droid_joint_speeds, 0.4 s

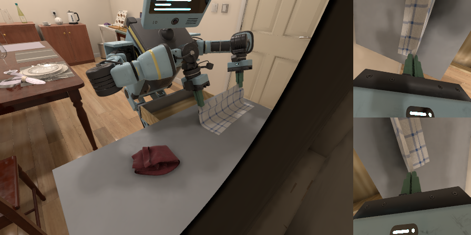R joints 132 39 -79 111 82 -88 -17, 548 -129 900, 35 13 -93, 94 -3 35, 2. L joints 131 45 -78 113 83 -88 -20, 548 171 901, 35 -13 -93, -94 -5 -35, 2. Torso joints 255. Base. Camera 930 -599 1253, -61 54 -58, 65 76 2

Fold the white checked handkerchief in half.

[-0.16, 0.18, -0.15, 0.64, -0.24, 0.09, 0.47, 1.00, -0.15, 0.23, -0.18, 0.64, -0.23, 0.14, 0.43, 1.00, -0.002, 0.000, 0.000, 0.000]
